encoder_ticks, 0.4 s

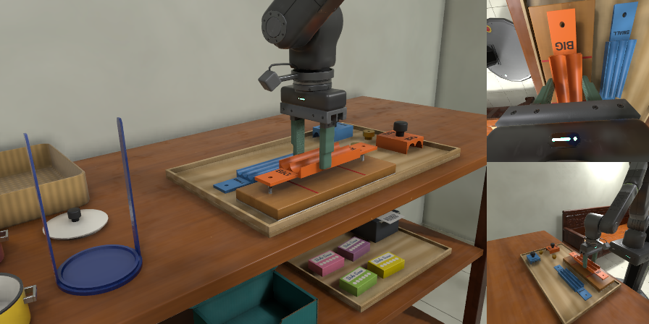R joints -16 42 90 0 48 100, 544 71 73, 0 0 -100, 99 10 0, 54. Torso joints 444. Camera -15 535 322, 81 -47 -33, -52 -86 -4
1865,2526,3077,2046,2588,3190,54,444

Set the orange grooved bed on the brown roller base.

1864,2540,3081,2045,2570,3191,43,444
